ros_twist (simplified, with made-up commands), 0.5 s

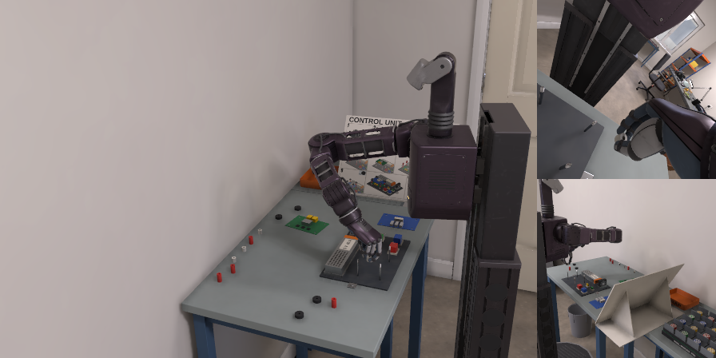R 227 94 106, 1 1 -100, -92 39 -1, 6, tips 13 29 105, 20 47 105, 5 46 106, -8 36 48, -18 35 43. Base. Camera 204 1527 992, 18 -89 -41, -98 -18 -5

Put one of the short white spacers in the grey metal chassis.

twist: {linear: {x: -0.043, y: -0.050, z: -0.039}, angular: {x: 0.00, y: 0.01, z: 0.20}}
gripper: {position: 0.000}
thumb: {thumb_x: 0.000, thumb_y: 0.000, thumb_z: 0.000}
index: {index_x: 0.000, index_y: 0.000, index_z: 0.000}
middle: {middle_x: 0.000, middle_y: 0.000, middle_z: 0.000}
ring: {ring_x: 0.000, ring_y: 0.000, ring_z: 0.000}
little: {little_x: 0.000, little_y: 0.000, little_z: 0.000}
cmd_vel: {linear: {x: 0.000, y: 0.000}, angular: {z: 0.000}}
